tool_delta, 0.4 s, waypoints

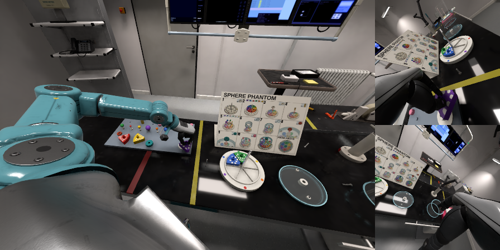R 473 138 -69, 0 100 0, 63 0 77, 96, tips 15 -12 123, 21 106 124, 4 106 125. L -4 474 400, -1 100 1, -96 -1 -29, 2, tips 15 -34 125, 16 -57 126, 7 -45 63. Base. Head 39 42. Camera 565, 0 67 74, 100 0 0

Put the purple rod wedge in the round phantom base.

R500500500 L548452493499499443499t501492498i501508497m500500499 B500500500
